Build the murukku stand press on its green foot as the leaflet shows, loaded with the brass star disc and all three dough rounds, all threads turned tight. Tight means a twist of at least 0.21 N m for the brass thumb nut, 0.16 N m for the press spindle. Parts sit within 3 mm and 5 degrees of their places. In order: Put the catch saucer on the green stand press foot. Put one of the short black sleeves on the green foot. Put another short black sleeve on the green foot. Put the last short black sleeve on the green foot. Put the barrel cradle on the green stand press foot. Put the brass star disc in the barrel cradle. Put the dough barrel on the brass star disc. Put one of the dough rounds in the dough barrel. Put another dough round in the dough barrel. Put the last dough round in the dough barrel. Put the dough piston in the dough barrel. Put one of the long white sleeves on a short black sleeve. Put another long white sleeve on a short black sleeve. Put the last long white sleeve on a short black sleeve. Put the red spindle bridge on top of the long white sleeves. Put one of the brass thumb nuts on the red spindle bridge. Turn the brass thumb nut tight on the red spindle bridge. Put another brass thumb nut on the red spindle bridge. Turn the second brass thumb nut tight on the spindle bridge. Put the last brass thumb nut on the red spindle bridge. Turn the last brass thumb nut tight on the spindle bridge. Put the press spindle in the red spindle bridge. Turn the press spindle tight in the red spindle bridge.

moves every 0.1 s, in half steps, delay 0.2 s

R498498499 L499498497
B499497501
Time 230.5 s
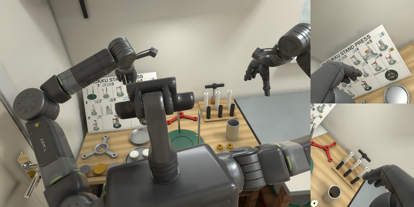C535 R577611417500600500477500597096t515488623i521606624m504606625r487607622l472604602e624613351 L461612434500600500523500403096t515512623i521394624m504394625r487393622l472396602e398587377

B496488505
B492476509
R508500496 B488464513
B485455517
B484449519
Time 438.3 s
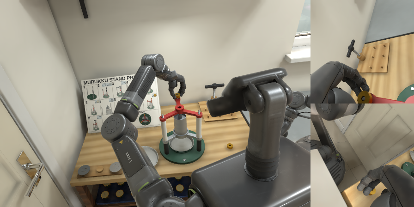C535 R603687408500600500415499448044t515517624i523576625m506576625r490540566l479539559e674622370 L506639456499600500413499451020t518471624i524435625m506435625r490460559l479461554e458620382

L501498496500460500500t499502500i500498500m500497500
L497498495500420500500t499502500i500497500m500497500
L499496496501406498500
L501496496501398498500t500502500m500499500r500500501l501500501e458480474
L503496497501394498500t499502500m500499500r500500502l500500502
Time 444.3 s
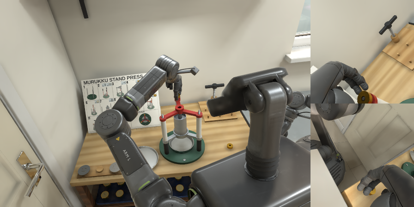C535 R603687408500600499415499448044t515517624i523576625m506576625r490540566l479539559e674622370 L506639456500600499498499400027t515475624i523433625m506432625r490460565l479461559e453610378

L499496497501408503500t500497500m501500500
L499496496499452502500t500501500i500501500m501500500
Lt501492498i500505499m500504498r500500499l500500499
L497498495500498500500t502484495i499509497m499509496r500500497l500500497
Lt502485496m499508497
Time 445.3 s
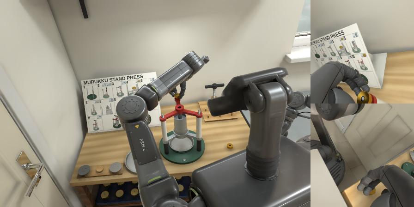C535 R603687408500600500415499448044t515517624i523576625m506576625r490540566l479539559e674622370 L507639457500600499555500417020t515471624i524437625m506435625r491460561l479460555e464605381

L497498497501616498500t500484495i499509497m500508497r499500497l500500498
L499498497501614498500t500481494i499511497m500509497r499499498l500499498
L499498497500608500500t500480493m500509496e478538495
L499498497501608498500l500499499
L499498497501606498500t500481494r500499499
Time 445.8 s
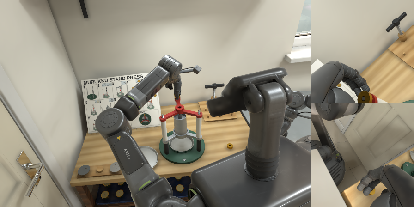C535 R603687408500600500415499448044t515517624i523576625m506576625r490540566l479539559e674622370 L506640456499600499461499408019t516471624i524436625m506436625r490460557l479460552e449615377

L499498497501600498500t500491498i499505499m500504499
L499498497501590498500t500501500i499500500m500500501r500501500l500501500
L499496497501582498500t500501500i500499500m500499500r500501501
L499498497500534500500t500501500i500499500m500498500
L499498497502470501500t499502500i500498500
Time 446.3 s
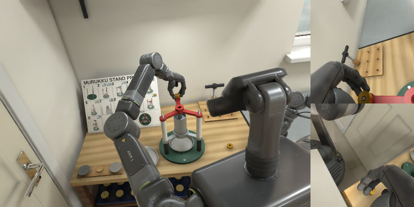C535 R603687408500600500415499448044t515517624i523576625m506576625r490540566l479539559e674622370 L506639457500600500408500461022t517472624i524435626m507435626r490460557l478460552e461618383

L497498497502426501500t500502500i500497500m500497500
L497498495500408500500t500503500i500497500m500497500
L501498496500398500500t500501500i500497500m500497500l501500501
L503496497500396500500t499501500r500500502l500500503
L503496497501394498500t499500500i499501500m500501500r500500506l501501507e497458491
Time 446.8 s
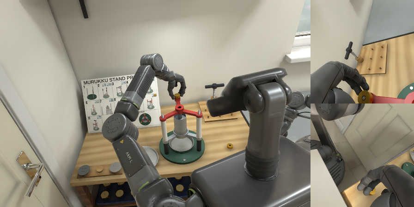C535 R603687408500600500415500448044t515517624i523576625m506576625r490540566l479539559e674622370 L506640456499600499431499428029t516476624i524432626m507431625r490460558l478460552e451619378

L501498498503390499500t499495500i499507500m500505500r500500508l501501507
L501498498502386501500m500505500
L501498498500384500500m500505500
L501496498500384500500t501500500i500503499m500501499e591460531
L499496497500442500500t501491498i499506498m499505498r500499499l500500499
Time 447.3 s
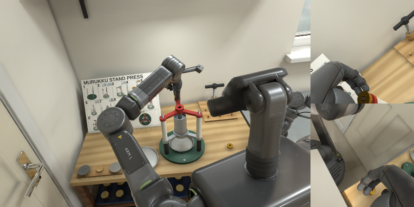C535 R603687408500600499415499448044t515517624i523576625m506576625r490540566l479539559e674622370 L507640456500600500521500402023t515473624i524435626m507434626r490460566l479461560e457609380

L497496495500528500500t502482495i499509497m499509496r500500497l500500497
L495498494498592499500t502478493i498511497m499512496
L495498494500614500500m500511496r500500497l501500497
L497498497500614500500t500479493i498512497m500511496r500500497l501499497
L497498497500610500500i498513496r500500497e469538490
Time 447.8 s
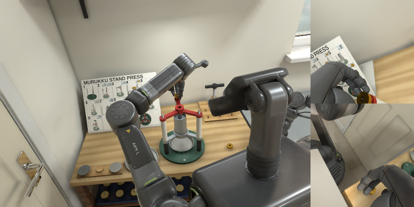C535 R603687408500600500415499448044t515517624i523576625m506576625r490540566l479539559e674622370 L507640456500600500518500402019t517471624i524437626m506436625r490460563l479461557e453611378

L496498499501608498500t498481494i499512496m500510496r500500497l500500498
L496498499501608498500t498483494i499511496m500509496r500499497l500500498
L496498499501604498500t498489497i499506498m500506498r500500499
L496498499501594498500t500497500i499501500m500501500r500500501l500500501
L498498499499588497500t500501500i499499500m500499500
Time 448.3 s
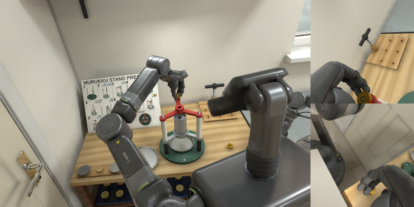C535 R603687408500600500415499448044t515517624i523576625m506576625r490540566l479539559e674622370 L507640456499600500429499430019t517471624i525438625m506436625r490460559l479460553e453620379

L498498499498558499500t500501500i499499500m500499500
L499498497500496500500t499502500i499499500m500498500
L497496495500442500500t499502500i500498500m500497500e443508476
L498498493501414498500t499504500i500493500m500495500r500500502l501500501
L499498496501400498500t499503500i500494499l500500502
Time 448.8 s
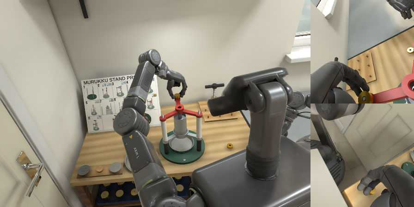C535 R603687408500600499415499448044t515517624i523576625m506576625r490540566l479539559e674622371 L506640457499600500408499460025t518474625i523434626m506434626r490460560l479460555e457619382

L503498497501396498500t498502500r500500502l500501502e465470477
L503496497500394500500i500500499r500500502l500501502
L503496497500392500500t499495500i500504500m500505500r500500504l500500503
L501498498501388498500t499494500i500507500
L501498498501386498500i500504501m500506500
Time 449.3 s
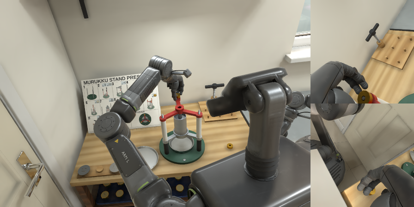C535 R603687408500600500415499448044t515517624i523576625m506576625r490540566l479539559e674622370 L506640456499600499473499404032t516477625i524429625m506430626r491460563l479461557e450612377

L501496498500384500500t500496500i500504500m500504500e581462528
L501496498499398502500t501495499i500502500m500503499
L501496498499438502500t502486496i499505498m500506497r500500498l500500498
Lt503478492i499508497m500510495r500500497l501500497
L497496497500496500500t504478492i499508497m500511495
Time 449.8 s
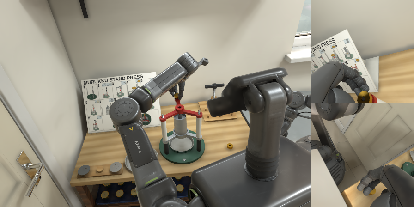C535 R603687408500600499415499448044t515517624i523576625m506576625r490540566l479539559e674622370 L507640457500600500562500421022t514472625i524435626m506435626r490460566l478461559e466605382

L497496497t504478492i499509497m499512495r500500497l501499497
Lr500500497
Lt503478493l500500498
L499496497498532499500r499500497l500500498
L499496497498578499500e438510478
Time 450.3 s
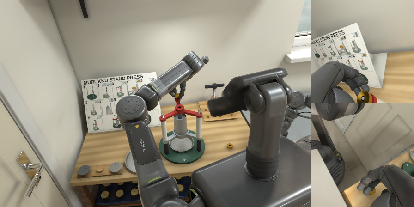C535 R603687408500600500415499448044t515517624i523576625m506576625r490540566l479539559e674622370 L507640456499600501565501424019t515470624i524436625m505436625r491460561l479460555e467605382

L497496497499608497500t502480494i499508498m501510496r500499497l500499498
L497496497501616498500t502478493i499509498m501510496l500499498
L499498497501614498500
L501496498501610498500t500479493r500499499l500499499
L501496498501606498500t500481493i498509497
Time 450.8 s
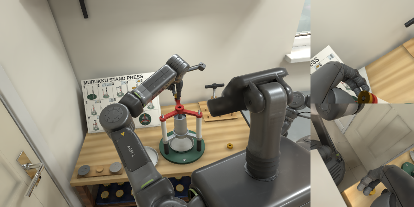C535 R603687408500600500415499448044t515517624i523576625m506576625r490540566l479539559e674622370 L506640456499600500495500400019t517470624i524436625m506436625r490459557l479459552e450612377

L501498498501606498500t499482494i498508498m499509497r499499499
L501496498501602498500t500489497i499504499m500505498r500499500
L499496497503594499500t500498500i500501500m500501500r500501500e556502530
L499498497502584501500t500501500i501499500m501499500
L499498497502552501500i500498500m500498500
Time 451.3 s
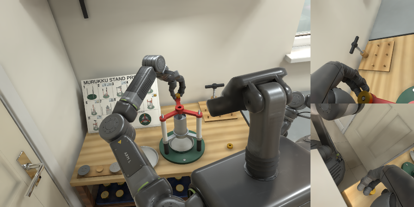C535 R603687408500600500415499448044t515517624i523576625m506576625r490540566l479539559e674622370 L506640457500600499417500444020t516471624i524436625m506436625r490458556l478458551e456619381

L499498496500490500500t499501500i500498500m500498500
L497498497500438500500t499501500i500497500m500497500
L497498497500410500500t499503499i500496500m500495500r500500502l500501501
L499498496500400500500r500499505l501502505
L501496496500396500500t499502500r500501505l500501503
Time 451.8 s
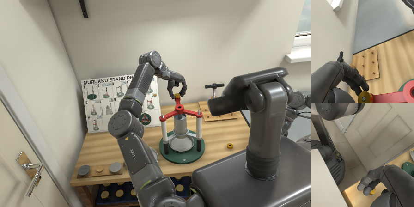C535 R603687408500600499415499448044t515517624i523576625m506576625r490540566l479539559e674622370 L506640457500600500416500446026t516474625i524432625m506433625r490459557l478458551e453620380

L503498497500394500500r500501503l501502503
L503498497500394500500t499496500i500505500m500505500r500501505l500501505
L501498498502390501500t499495500
L499496497502384501500t500495500i499505500m500505500e562454522
L499496497500382500500t500496500i499504500m500504500
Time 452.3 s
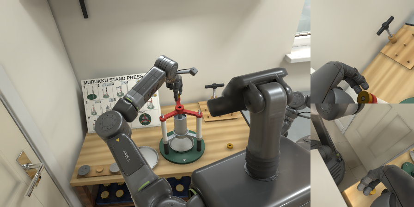C535 R603687408500600500415499448044t515517624i523576625m506576625r490540566l479539559e674622370 L507640456500600499494499400027t515475624i524432625m506432626r491460564l479461558e453612378

L501496498500418500500t501494498i499503499m500504498
L501498498500502500500t502486496i499506498m500506497r500499498l501500498
L497498497500576500500t503478493i499510497m499511495r500500497e443518480
L495498494500610500500l501500497
L497498497500616500500t502478493i499510497m500511496r500500497
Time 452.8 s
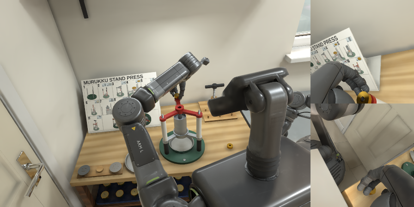C535 R603687408500600499415499448044t515517624i523576625m506576625r490540566l479539559e674622371 L507640457500600500543500410020t515471624i523436625m506435625r490460565l479461558e458609380

L499498497500614500500t500479493r500500497l501500497
L498496499501610498500r500500497e485536500
L498498499499606497500r500500497l500500498
L499496497501606498500t499484495i498508498m500508497l500500498
L499498497501598498500t500494498i499503499m500503499r500500501l501500500
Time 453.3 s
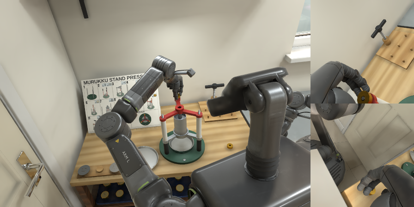C535 R603687408500600499415499448044t515517624i523576625m506576625r490540566l479539559e674622370 L506640456499600500448499415019t517470624i524436625m506436625r491460560l480461554e450618378

L499498497501588498500t500501500i500499500m500499500l500500501
L499498497500572500500t500501500
L499498497500514500500t499501500i500498500m500498500l500500501
L499498497500454500500t499502500i500498500m500498500e455504482
L497498495500418500500t499503500i500496500m500496500r500500501
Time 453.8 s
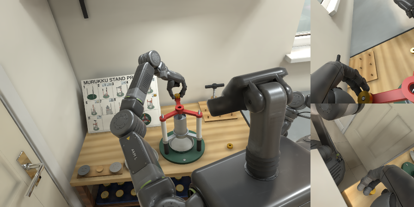C535 R603687408500600499415499448044t515517624i523576625m506576625r490540566l479539559e674622370 L506640457500600500404500472023t517473624i524435625m506435625r491460561l479461555e462619384

L499496496500404500500t499503500i500496500m500496500r500500502l500500502
L501496496502398501500
L503498497503394499500r499500502
L501498496501394498500t499497500i499502500m500502500r499499504l500500503
L501498498501390498500t499494500i499505500m500505500
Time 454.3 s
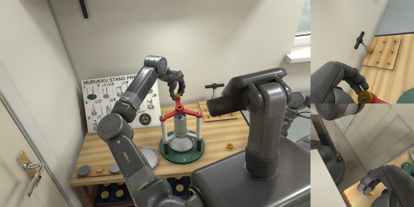C535 R603687408500600500415499448044t515517624i523576625m506576625r490540566l479539559e674622370 L506640456499600500459500409031t516477624i524430625m506430625r491460563l479461557e449616377

L501496498500386500500i500505500
L501496498500384500500t500495500i500505500m500505500
L501496498500388500500t501496499i500501499m500501499
L501498498499424502500t502487496i499504498m500505497r500500498l500500498
Lt503479493i499507497m500508496r500500497l501500497
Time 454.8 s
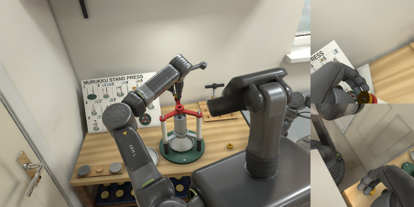C535 R603687408500600500415499448044t515517624i523576625m506576625r490540566l479539559e674622370 L507640457500600500546500411022t514472625i524435625m506434626r490460566l479461559e463607381

L497496497500492500500t504479493i499509498m500510496r500500497
Lt504479493m499511496r500500497l501499497
Lr500500497
L499496497498522499500r500500497l500500498
L497498497498566499500m500509497r500500497l500500498e448506484
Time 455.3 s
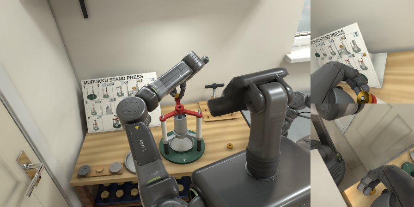C535 R603687408500600500415499448044t515517624i523576625m506576625r490540566l479539559e674622370 L507640456500600501566501424019t515470624i524436625m506435624r490460562l479460555e467607383

L497498497500600500500
L497498497501614498500r500499497l500499498
L499498497501614498500
L499498497500612500500
L498498499500608500500t499479493i498509497r500499499l500499499e488534498
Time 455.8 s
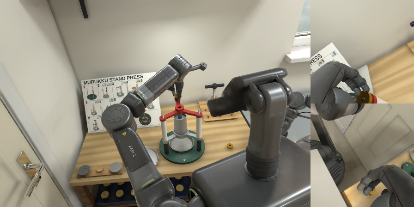C535 R603687408500600500415499448044t515517624i523576625m506576625r490540566l479539559e674622370 L506640456500600500502500400019t517470624i524436625m506436625r490459558l479460552e451613377

L498498499499606497500
L498498499499606497500t499484495i499507498m500507497
L500498500501600498500t500495498i500503499m500502499
L501498498501590498500t500501500i501500500m500499500r500501500l500501501
L501498498501566498500t500501500i500499500m500498500
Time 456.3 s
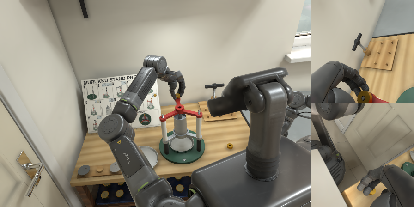C535 R603687408500600500415499448044t515517624i523576625m506576625r490540566l479539559e674622370 L506640456499600500420499440019t517470624i524435625m506436625r490458557l478458551e455620381

L499498496501504498500t499501500i500498500m500498500
L499498496500446500500t499501500i500497500m500497500e448506479
L497498495500416500500t499502499i500496500m500497500
L499496496501404498500t500502500i500498500
L503496497501398498500t499503500i500499500m500498500r500500503l501500502
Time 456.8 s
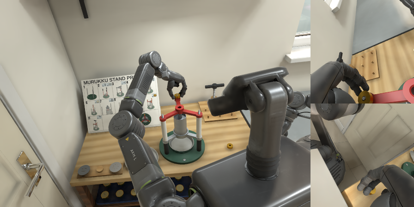C535 R603687408500600499415499448044t515517624i523576625m506576625r490540566l479539559e674622370 L506640457499600500415499448026t517473624i524432625m506433625r490459557l478459552e454619380

L503498497501394498500i500499500r500501504l500500503
L503498497501392498500t498497500i499502500m501502500r500501508l501502507e511454497
L501498498501390498500t498496500i499504500m501504500
L501496498500386500500t499496500
L499498497500384500500t500496500i500504500m500504500
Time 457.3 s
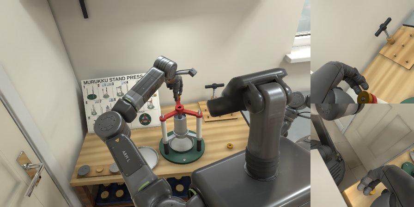C535 R603687408500600499415499448044t515517624i523576625m506576625r490540566l479539559e674622370 L506640456500600500491500400028t516475624i524431625m506432625r490460563l479461558e452611377

L499496497500402500500t501500500i500499500m499500500e581468528
L499498497500484500500t501491498i500503499m499504499r500499499l500499499
L499498497498566499500t502483495i499507498m499507497r500500497l501500497
L494498494498608499500t502479493i499509497m500510496l501500497
L495498496500616500500r500500497l501500497e436536476
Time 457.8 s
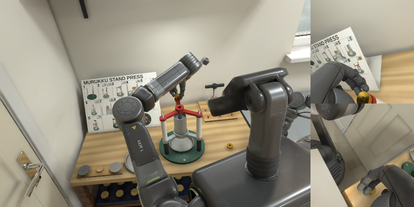C535 R603687408499600499415499448044t515517624i523576625m506576625r490540566l479539559e674622371 L507640457500600500546500411021t515472624i523436625m506434625r490460565l479461559e458607380

L496498499500612500500t499480493i499510497m500510496r500500497l500500497
L498498499501608498500r500500497
L498498499501606498500t498481494r500500497l500500498
L498498499501608498500t498482494i498508498m500509497
L498498499501602498500t499492498i499504499m500504499r499500500
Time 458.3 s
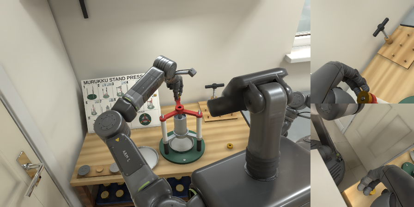C535 R603687408500600500415499448044t515517624i523576625m506576625r490540566l479539559e674622370 L507640456499600500452499413019t517470624i524436624m506435624r491460560l479461554e450617377

L498498499501594498500t501500500i500499500m500499500r500500502l500500501
L498498499501580498500t500501500m500499500
L498498499501524498500t499501500i500499500m500498500
L501498496499460497500t499502500i500499500m500498500e461502484
L497498495500420500500t499501500i500497500m500497500
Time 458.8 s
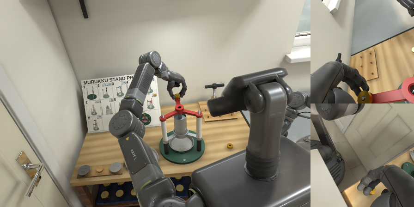C535 R603687408500600499415499448044t515517624i523576625m506576625r490540566l479539559e674622370 L506640457500600500405500470024t518473624i524434625m506434625r491460561l479461554e462619383

L499496496500406500500i500498500
L501496496501400498500
L503496497501396498500t500501500
L503498497501394498500t497499500m501501500r499499505l500500505
L501498498500390500500t497496500i500503500m501504500e528452505
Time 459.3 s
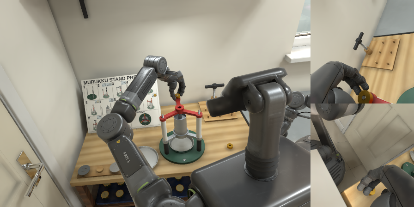C535 R603687408500600500415499448044t515517624i523576625m506576625r490540566l479539559e674622370 L506640456499600500457499410027t518474624i524432625m506431625r491460561l479461555e449615377

L501498498500386500500t498496500
L501496498500384500500t500499500i500503500m500504500
L501496498500384500500i499499501m500501501e590466528
L501498498502418501500t502492498i499502500m499503499
Lt502483495i499506498m499506497r500500497l501500497
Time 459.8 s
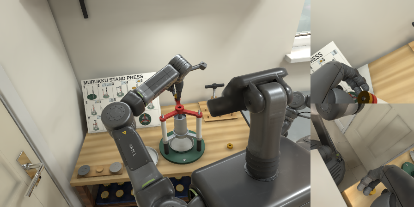C535 R603687408500600499415499448044t515517624i523576625m506576625r490540566l479539559e674622370 L506640456500600500544500410023t514473625i524434625m507434625r490459566l479461559e463605381

L497498495500492500500t503476492i499510497m499510495
Lt503478493r500500497
Lm500510496r500500497l501500497
L498496499498516499500
L498496499498560499500r500500497
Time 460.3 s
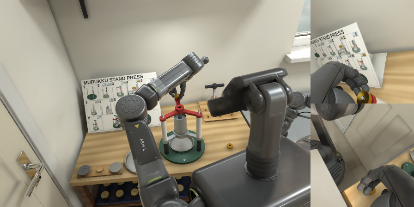C535 R603687408500600500415499448044t515517624i523576625m506576625r490540566l479539559e674622370 L507640456500600501565501424019t515470624i524436625m506435625r490459562l479461556e466604382

L497498497500598500500t501481494i499507498m500509497r500499497l500500498e422520474
L497498497500614500500t501479493i499508498m500510497
L497498497500616500500r500499497l500499498
L498498499501612498500i498509497m500510496
L498498499501610498500r500499498l500499499
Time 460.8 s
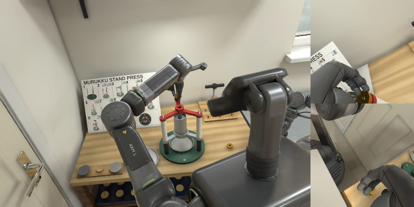C535 R603687408500600500415499448044t515517624i523576625m506576625r490540566l479539559e674622370 L507640456499600499504499400019t516470624i524435625m506435625r490459558l479461553e451610377

L498498499501608498500
L498498499501606498500t500483495i499507498m500508497
L498496499501598498500t500493498i500503499m500503499
L500496500501590498500t499500500i500499500m500499500r500501500
L501498498501570498500t499501500m500499500
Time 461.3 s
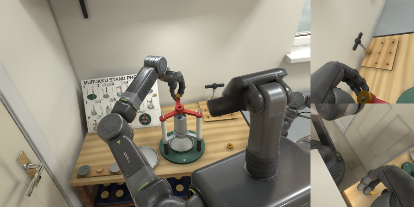C535 R603687408500600500415499448044t515517624i523576625m506576625r490540566l479539559e674622370 L506640456499600500421499439019t517470624i524435625m506436625r490458556l478460551e455619380

L501498496501512498500t498502500i500499500m500498500e511492505
L499498496500452500500t499502500i500498500m500497500
L497496495500418500500t499502499i500497500m500496500
L499498496501406498500i500498500
L503496497501400498500e462470474
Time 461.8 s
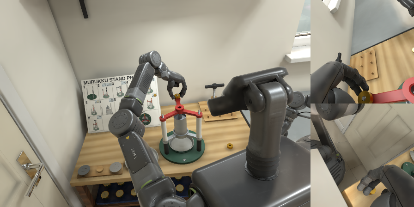C535 R603687408500600499415499448044t515517624i523576625m506576625r490540566l479539559e674622370 L506640457499600500414499449026t516474624i524432625m506432625r490459556l478460551e454619380

L503498497501398498500t500502500i500499500r500502502l500500503
L501498496501394498500t499499500i500501500m500502500r500501510l500501508
L501498498501390498500t499497501i500504500m500505500
L501496498500386500500e559450518
L501498498500384500500t500497500i500504500m500505500
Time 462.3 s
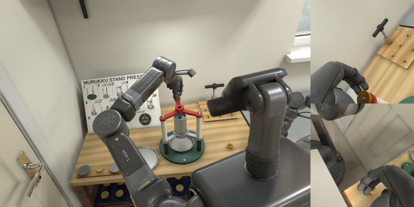C535 R603687408500600499415499448044t515517624i523576625m506576625r490540566l479539559e674622370 L506640456500600500486500401028t515475624i524431625m506431625r490461563l478461557e451610376

L501498498500394500500t501500500i500499500m501500500
L501498498500466500500t501492498i499502499m500503498r500500499l501500499
L499498496499552502500t502483495i499506498m500507497r500500497l501500497e462508486
L494498494498604499500t502478493i499510498m499511496
L495498496498614499500i499508498r500500497l500500497
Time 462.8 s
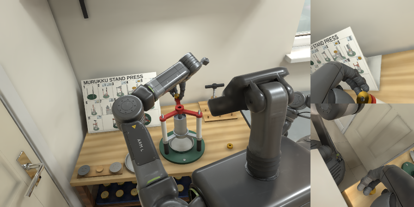C535 R603687408499600499415499448044t515517624i523576625m506576625r490540566l479539559e674622371 L507640457500600500549500413022t515472624i523435625m506434625r490460566l479461559e459605379

L496498499500614500500i498510497m500511496r500500497
L498498499501610498500t498481494r500500497l500500498
L498498499501606498500t498480493r500500497l501499498e494538505
L496498499501604498500r500500497l501499498
L498498499501600498500t499489497i499505499m500506498r500500499l500500499
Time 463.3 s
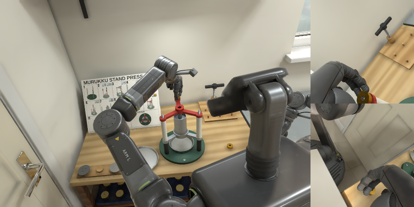C535 R603687408500600500415499448044t515517624i523576625m506576625r490540566l479539559e674622370 L507640456499600500455499411019t517470624i523436625m506436625r490460561l479460555e449615377

L498498499499592497500t500499500i500501500m500501500r500500501l500501501
L497498501499586497500t500501500i500499500m500499500
L498498499501544498500t499501500i500499500m500498500
L501498496501480498500t499502500i500499500m500498500r500500501l500500501
L497498495500430500500t499501500i500498500m500497500
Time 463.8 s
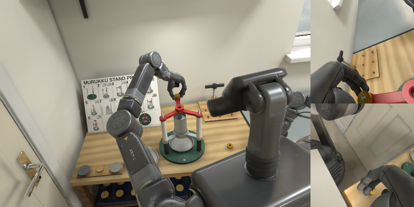C535 R603687408500600499415499448044t515517624i523576625m506576625r490540566l479539559e674622370 L506640457500600500404500471023t519473624i523434625m506434625r491460560l479461554e462618383

L498498493500408500500t499502500i500497500m500497500
L501498496500400500500
L503496497501396498500
L503496497501394498500t499501500r500500501l500500501
L501496496501392498500t498499500i500504500m500505500r499499505l500500504
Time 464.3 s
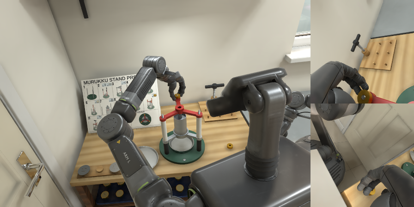C535 R603687408500600500415499448044t515517624i523576625m506576625r490540566l479539559e674622370 L506640456499600500444499417029t518475624i523431625m506431625r491460561l479460555e449616377

L503498497501388498500t501499500
L507498498500384500500i500504500m500505500
L509496497500382500500t507496500i500501500m500500499
L514496496500408500500t511488499i499504499m500503499r500500498l501500499
L506498495499452502500t506481495i499508498m500507497r500500497l501500497
